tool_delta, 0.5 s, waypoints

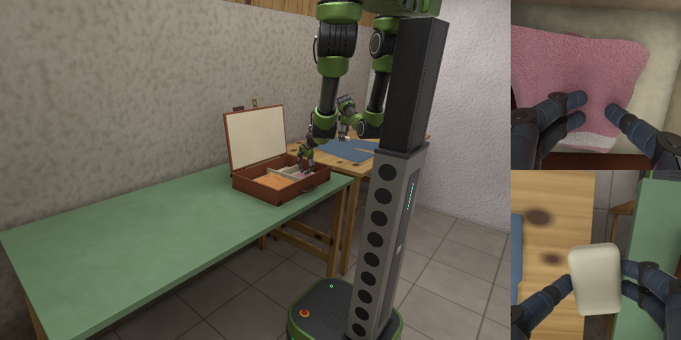R 552 463 1835, 0 100 0, -54 0 -84, 41, tips 0 -29 145, 12 29 147, -12 30 146. L 292 610 1629, 0 100 0, -70 -1 71, 17, tips 0 17 145, 12 -17 146, -12 -17 147. Base. Camera 665, 1 35 94, 100 -2 0

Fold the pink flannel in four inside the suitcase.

R499500500500500499485t500511497i500491498m500490498 L499516498513501504510t500506500i500495500m500494500 B500500500
